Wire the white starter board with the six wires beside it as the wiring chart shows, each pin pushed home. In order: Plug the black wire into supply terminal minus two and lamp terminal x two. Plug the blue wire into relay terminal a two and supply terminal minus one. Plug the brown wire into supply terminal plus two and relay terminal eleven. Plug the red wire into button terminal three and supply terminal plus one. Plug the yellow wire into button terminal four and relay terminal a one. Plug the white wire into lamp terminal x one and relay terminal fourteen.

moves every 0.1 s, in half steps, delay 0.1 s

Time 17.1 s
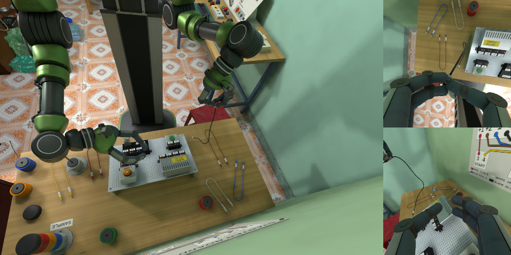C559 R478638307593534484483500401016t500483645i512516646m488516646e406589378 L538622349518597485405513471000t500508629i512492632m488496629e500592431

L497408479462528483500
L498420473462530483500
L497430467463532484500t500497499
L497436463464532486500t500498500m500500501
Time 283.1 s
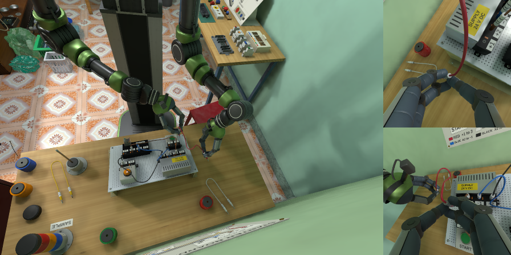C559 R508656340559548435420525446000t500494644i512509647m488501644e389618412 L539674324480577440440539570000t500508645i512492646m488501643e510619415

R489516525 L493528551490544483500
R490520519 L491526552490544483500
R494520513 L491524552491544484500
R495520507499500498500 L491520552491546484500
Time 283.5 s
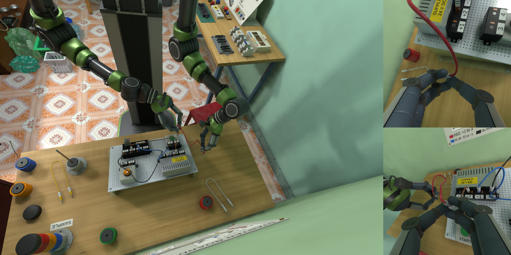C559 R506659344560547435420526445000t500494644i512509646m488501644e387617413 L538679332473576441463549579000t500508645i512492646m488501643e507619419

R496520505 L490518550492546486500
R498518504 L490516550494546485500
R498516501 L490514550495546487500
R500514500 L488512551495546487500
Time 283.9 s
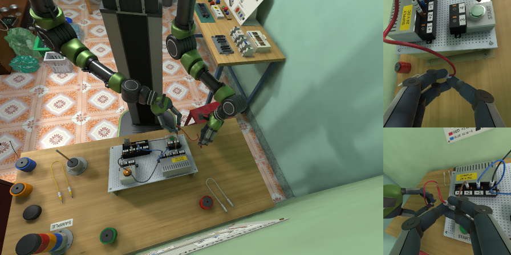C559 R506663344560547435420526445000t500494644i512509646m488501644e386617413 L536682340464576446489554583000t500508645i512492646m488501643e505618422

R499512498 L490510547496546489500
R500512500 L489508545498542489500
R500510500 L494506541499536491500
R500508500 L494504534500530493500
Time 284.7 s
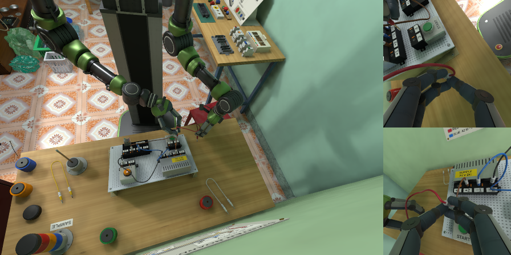C559 R506666344560547435420526445000t500494644i512509646m488500644e388618412 L534685353452578460525556579000t500508645i512492646m488501643e501618426

hold
hold
hold
R499506498
R500514496502500499500
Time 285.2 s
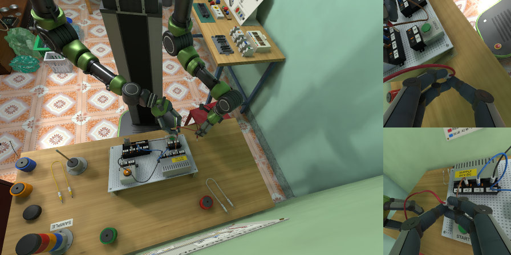C559 R506666344560547435420526445000t500493644i512509646m488500644e388618412 L534685353452578460526556579000t500508645i512492646m488501643e501618426

R502526492504502500500
R503532489506504499500
R503530489506504499500
R502522492
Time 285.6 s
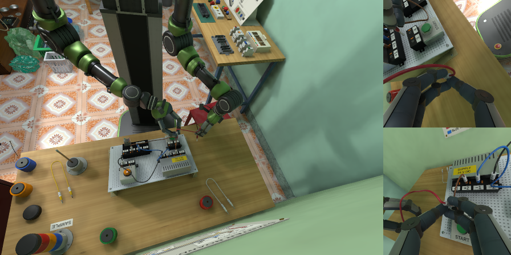C559 R506669342560548435420528447000t500493644i512509646m488500644e390618411 L534685353452578460526556579000t500508645i512492646m488501643e501618426

Rt500517491i500486494
hold
R498500501
hold
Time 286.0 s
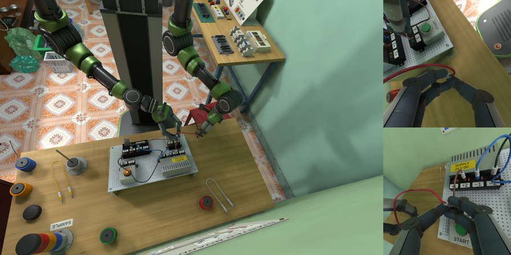C559 R507672341559548436420529448000t500494644i512510647m488500644e391618410 L534685353452578460526556579000t500508645i512492646m488501643e501618426

hold
hold
R498502501
R498504501502502499500
R500506500
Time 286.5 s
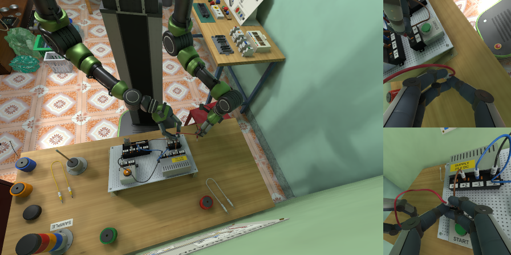C559 R506673341559548436420529448000t500495644i512510647m488500644e391618410 L534685353452578460526556579000t500508645i512492646m488501643e501618426

hold
R500504500
R500504500
R500504500
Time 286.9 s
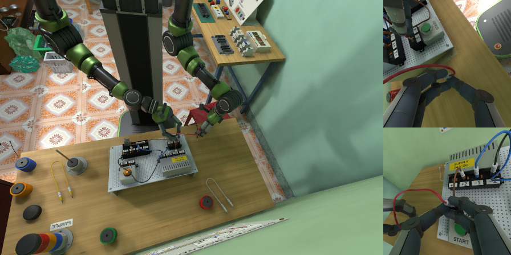C559 R507674341559549435419530449000t500495644i512510647m488500644e392618410 L534685353452578460526556579000t500508645i512492646m488501643e501618426

R500504500
hold
R497504499
R499506498
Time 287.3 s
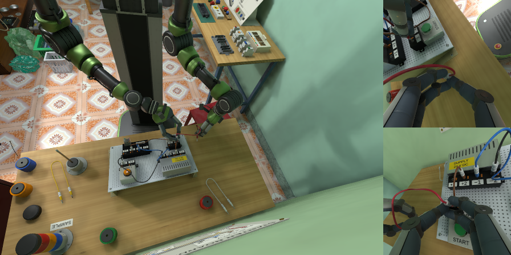C559 R507674341559549435419530449000t500495644i512510647m488500644e392618410 L534685353452578460526556579000t500508645i512492646m488501643e501618426

R499506498
hold
hold
hold
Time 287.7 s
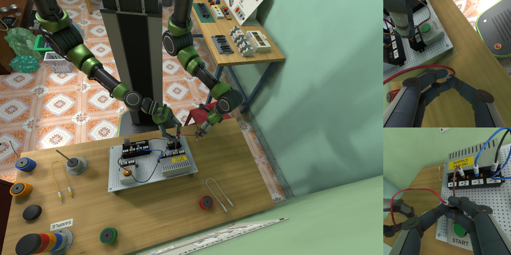C559 R507675340559548435419530449000t500495644i512510647m488500644e393618409 L534685353452578460526556579000t500508645i512492646m488501643e501618426

R500506500t500523486i500478489m500486492
R501510497t500526482i500474486m500483490
R502512496t500527482
R501514495
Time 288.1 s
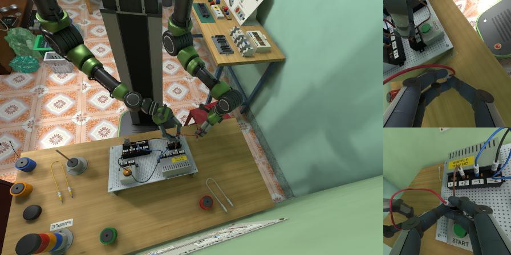C559 R507675340559548435419530449000t500496643i512510647m488499643e393618409 L534685353452578460526556579000t500508645i512492646m488501643e501618426

Rt500525483m500484490
R499510498500500500500
hold
hold
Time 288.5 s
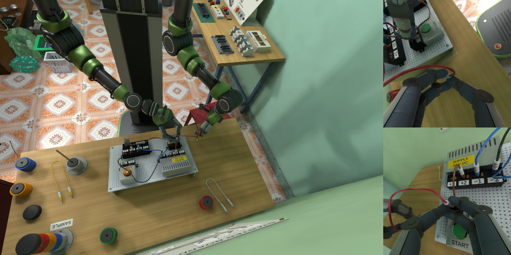C559 R507676340559548435420530449000t500497642i512510647m488499643e394618409 L534685353452578460526556579000t500508645i512492646m488501643e501618426

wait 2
R499510498
R501512497
R501514497
R501516497
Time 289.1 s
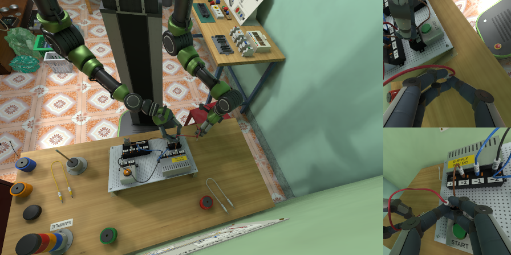C559 R507676340559548435420530448000t500497642i512510647m488499643e394618409 L534685353452578460526556579000t500508645i512492646m488501643e501618426

L500500500
hold
hold
hold
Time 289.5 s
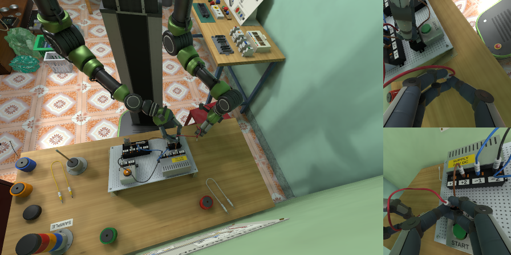C559 R507677340559547435420530448000t500497642i512510647m488499643e394618408 L534685353452578460526556579000t500508645i512492646m488501643e501618426

R498514497
R497514495
hold
R498514492
R499514491
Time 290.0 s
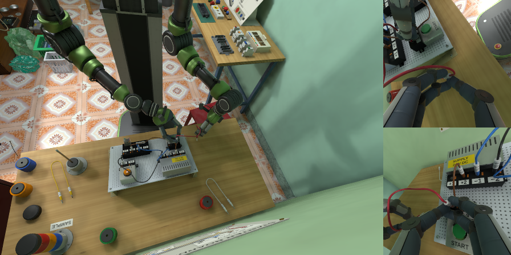C559 R507677340559547435420530448000t500497642i512510647m488499643e394619408 L534685353452578460526556579000t500508645i512492646m488501643e501618426

hold
R502514492
R503512494
R503512494
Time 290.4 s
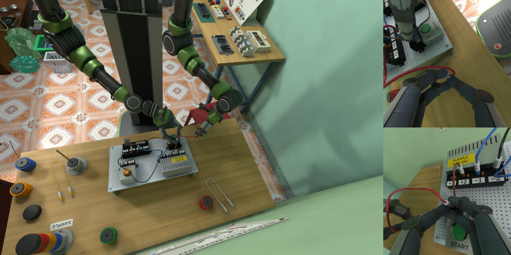C559 R508677339559547435420530448000t500496642i512510646m488499643e395619408 L534685353452578460526556579000t500508645i512492646m488501643e501618426

R504512495
R502514496
hold
R501514497
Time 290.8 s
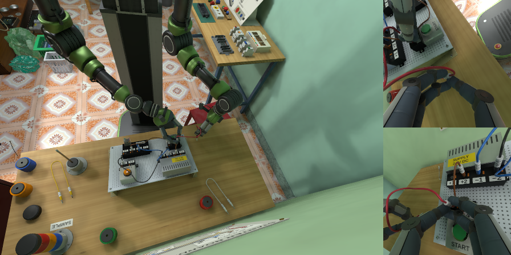C559 R508678339559547435420530448000t500497642i512510646m488499643e395619408 L534685353452578460526556579000t500508645i512492646m488501643e501618426

R499514498
R497514499
R496514498
R495512496
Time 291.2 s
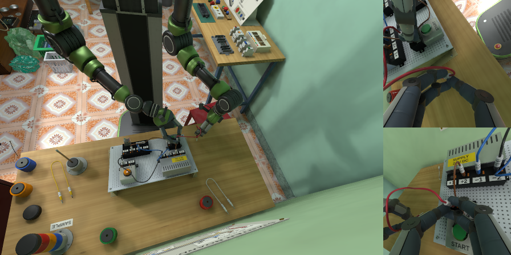C559 R508678339559547435420530448000t500497642i512510647m488499643e395619408 L534685353452578460526556579000t500508645i512492646m488501643e501618426

R497512495
R499512494
hold
Lt500486493i500518491
hold
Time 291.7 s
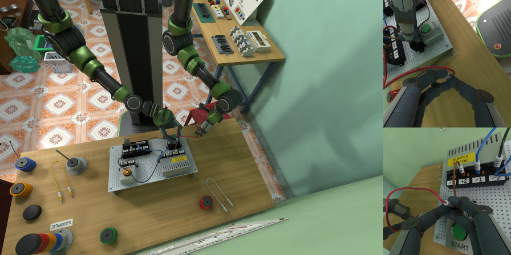C559 R508678339559547435420530448000t500497642i512510646m488499643e395619408 L534685353452578460526556579000t500508645i512492646m488501643e501618426

hold
R498506497t500522486i500476488m500486492 L499498494499496503500
R496500500t500509495i500487494m500498498 L496494489499490505500
Rt500493502i500501499m500512503 L491488480497478511500
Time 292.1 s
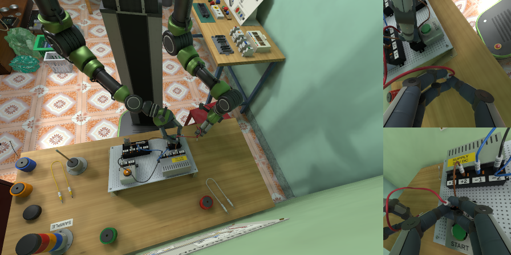C559 R508678339559547435420530448000t500497642i512510647m488499643e395619408 L534685353452578460526556579000t500508644i512492646m488501643e501618426

R495500503t500487503i500506500m500517504 L485484474497470515500
R490496511t500486503i500507500 L481480472498462520500
R478486522t500488502i500507500 L481476472499458522500
R461472541502502499500t500496501i500503500m500509502 L480476474497456523500
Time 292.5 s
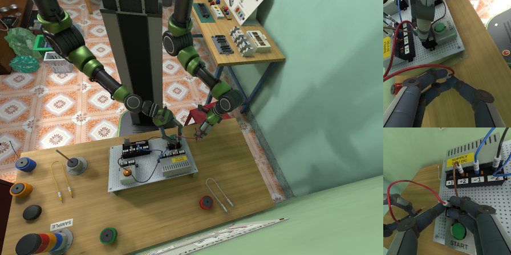C559 R507677340559548435419530449009t500486645i512514646m488509645e394619409 L532682349453574452510558581000t500508644i512492646m488501643e501618426

R450458557504504500500t500501500i500501500 L481474476497456523500
R451456563513512499500t500502500i500499500m500501500 L482474478497456523500
R463462559521522497500 L485472479500458523500
R476476546526528497500 L489474481500458523500
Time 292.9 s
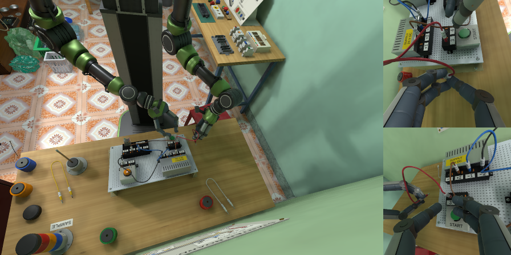C559 R500672347557550435418531452018t500482646i512517646m488517647e384617414 L529678344458568440482558579000t500508644i512492646m488501643e499617427

R487492533527532498500 L492474482500460523500
R492500526529532497500 L494470482501462525500
R495506524527534496500 L495466480502462527500
R495508526528536493500 L495460480503462529500
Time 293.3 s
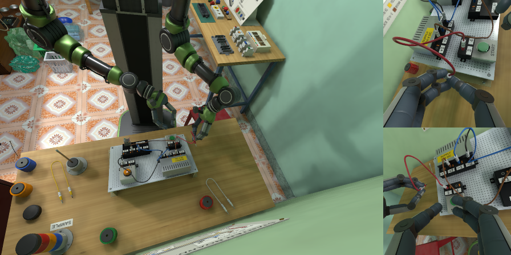C559 R497670354547559435412538471017t500483646i512516646m488517647e378616413 L528674341464563431457554572000t500508644i512492646m488501643e497617429

R495510526527538491500 L494456478504462530500
R493512527527538491500 L494452478505464532500
R491514528527536491500 L492450479507466535500
R491514528530534492500 L488450479508468537500
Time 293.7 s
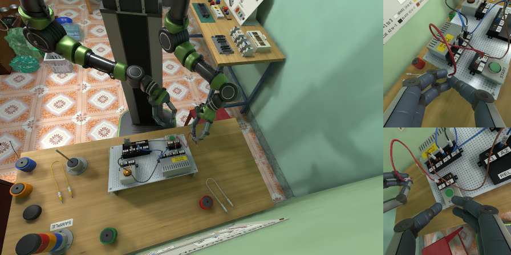C559 R496672358536568436411545496017t500483646i512516646m488516647e379616409 L527667337470560426434543561000t500508644i512492646m488501643e496617429

R491516524532534491500 L483450480509470539500
R491516517534530492500 L476456482512474540500
R490518511536528491500 L469462486513476541500
R489518502536522491500 L462468490514478543500
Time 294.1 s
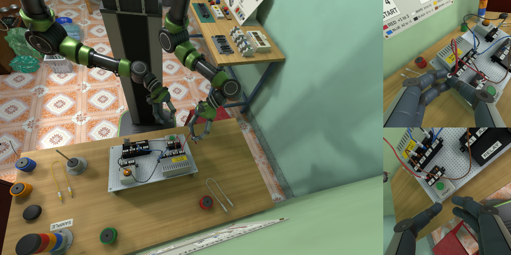C559 R494675362529577443415548522017t500483646i512516646m488516647e381617407 L525659333471558424416524550000t500508644i512492646m488501643e496617430

R488520495535518489500 L457476493514480543500
R489520493531514489500 L456484496513480541500
R488518491525510488500 L457492497513482539500
R490514492519506489500 L465508495510484533500
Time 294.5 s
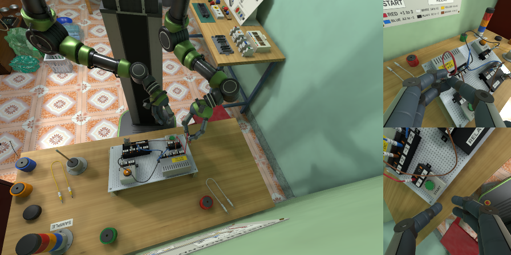C559 R493678362528585456421547541017t500483646i512516646m488516647e381617408 L518654332467557425408499540000t500508644i512492646m488501643e496616431

R492512493514504492500 L474526492509488527500
L482534489506492518500
L491534489503496510500
L496524493
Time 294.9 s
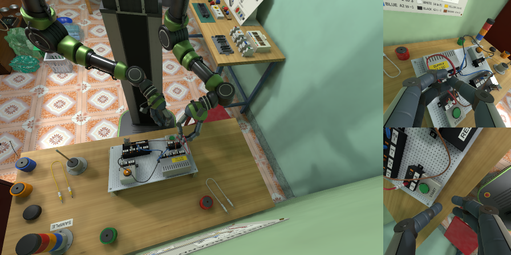C559 R491680361531588463425546547017t500483646i512516646m488516647e380617410 L513657330463555425407481532000t500508644i512492646m488501643e496616432

L501514497501500502500
L500504500
hold
hold
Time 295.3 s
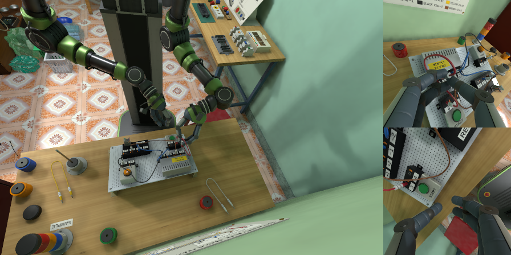C559 R491681361531588464425546548017t500483646i512516646m488516647e380616410 L513660329462555426407479531000t500508644i512492646m488501643e497616431

L499506498
L501514495
L504524491
L506530490
L504528491
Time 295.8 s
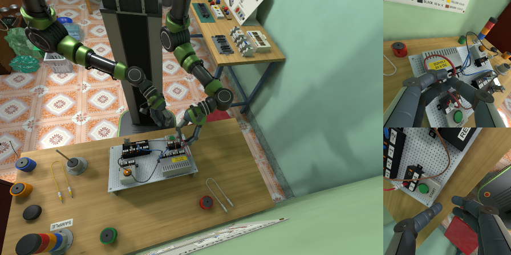C559 R491681361531588464425546548017t500483646i512516646m488516647e380616410 L513662328462555426407479531000t500508644i512492646m488501643e498617430

L503522494
Lt500484492i500515494
L500506500
hold
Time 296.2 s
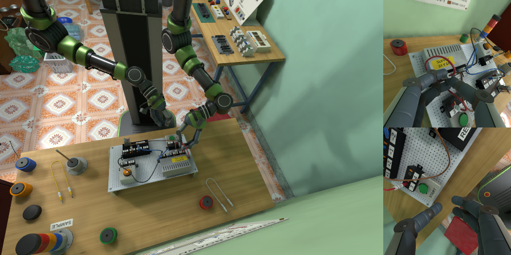C559 R491681361531588464425546548017t500483646i512516646m488516647e380616410 L514666327462555426407479531000t500507644i512492646m488501643e499617429

L498500501
hold
hold
L498500501499500503500
L498500501498502504500
